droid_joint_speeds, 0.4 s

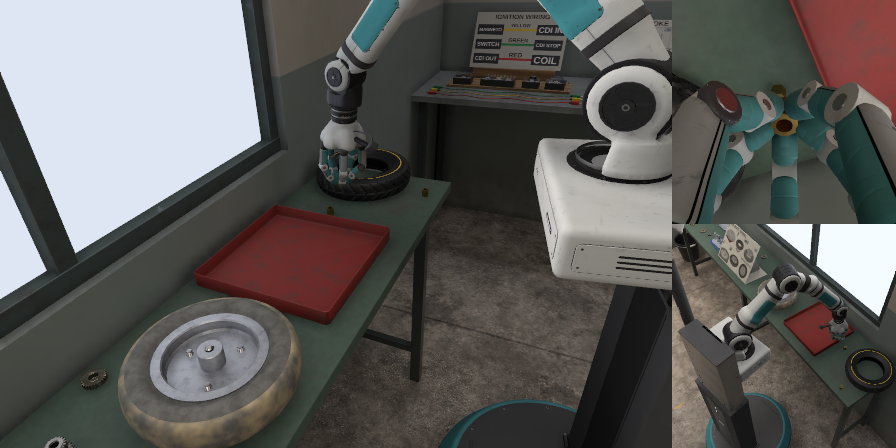R joints 24 37 103 0 35 -24, 575 -230 129, 10 -4 -99, 100 0 10, 13, tips 0 -14 146, 14 -5 146, 9 11 146, -8 12 146, -14 -4 146. Torso joints 755. Base. Camera 289 758 611, 26 -82 -51, -96 -26 -6

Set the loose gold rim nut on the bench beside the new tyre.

[0.11, 0.50, -0.37, 0.00, 0.11, 0.87, 1.00, 0.000, 0.000, 0.000, 0.000, 0.000, 0.000, 0.000, 0.000, 0.000, 0.000, 0.000, 0.000, 0.000, 0.000, 0.000, 0.000, 0.000, 0.000, 0.000]
